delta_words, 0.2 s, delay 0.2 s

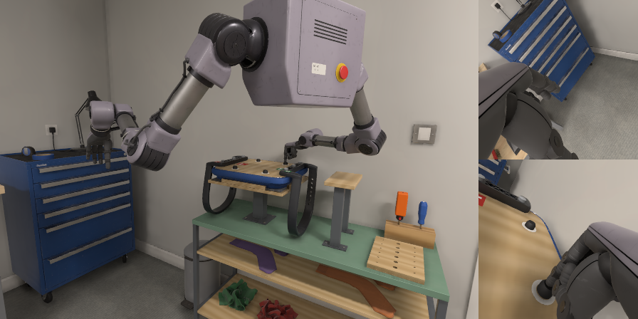R 268 246 1435, -23 94 26, -48 -35 81, 0, tips 21 44 80, 20 46 124, 5 43 75, -11 40 66, -27 38 60. L -515 197 994, 0 100 0, 56 0 -83, 96, tips 15 12 123, 26 -105 124, 5 -106 125, -16 -106 122, -40 -102 103. Base. Camera 1263, 0 17 99, 100 -2 0

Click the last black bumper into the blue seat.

R right 2 down 18 near 4 tipaway 0t500499499i500500500m500499501r500500500l500500500 L right 0t500500500 B500500500
